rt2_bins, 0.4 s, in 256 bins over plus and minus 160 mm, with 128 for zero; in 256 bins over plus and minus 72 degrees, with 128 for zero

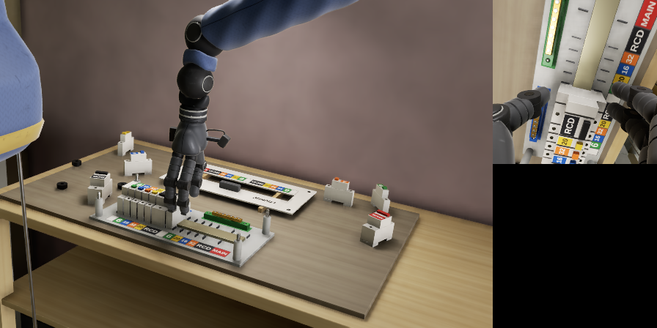R 545 -245 89, 0 2 -100, -99 -11 -1, 77, tips 0 -44 179, 15 56 178, -15 55 179. Base. Camera -532 -772 598, 89 32 -33, 37 -93 8

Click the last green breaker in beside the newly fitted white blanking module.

0 172 79 146 128 128 138 107 128 120 127 128 128 128 128 128 128 128 128 128
